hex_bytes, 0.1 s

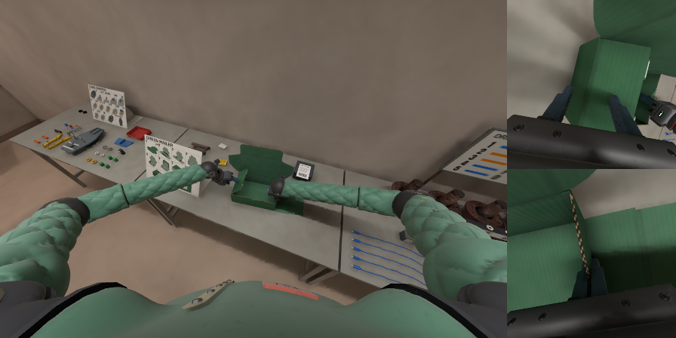R 146 911 545, 7 94 33, 98 0 -20, 3. L -122 821 583, 49 84 25, 87 -46 -18, 60. Base. Head 0 50. Camera 938, 0 77 64, 100 0 0

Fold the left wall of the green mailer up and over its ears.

7FD7FF8037F88057FEFFF7F58058897F78067F7737800800800800800
